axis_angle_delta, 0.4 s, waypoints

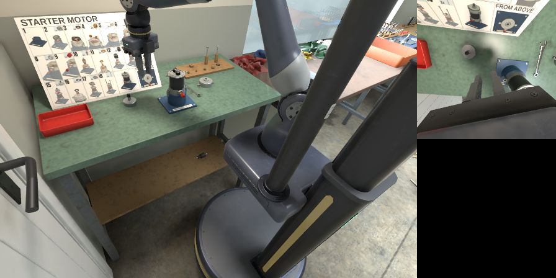R 486 318 989, -1 -1 -100, 41 -91 0, 24. Base. Camera -227 519 1353, 59 -43 -69, -51 -85 9

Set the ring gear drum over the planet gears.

position: 3.1 6.6 -7.7; rotation: 0.07 -0.06 1.00 5.1
base: 0.0 0.0 0.0
